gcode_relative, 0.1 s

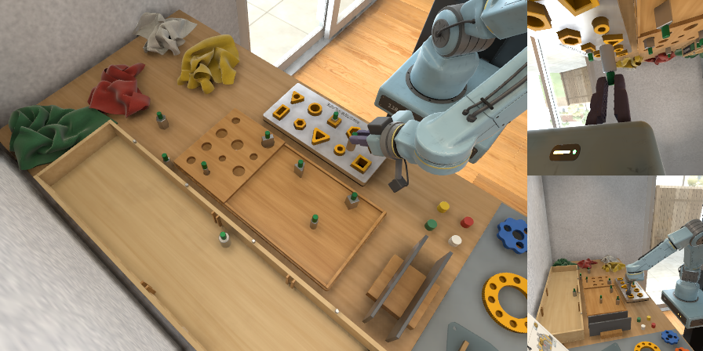R 478 -9 125, -6 -74 -67, 99 -10 2, 10. Base. Camera 918 157 737, -35 -36 -87, -68 73 -3

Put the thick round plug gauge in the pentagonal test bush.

G91 G1 X-18.0 Y7.2 Z-4.1 A0.1 B-0.1 C-1.9 S0.0
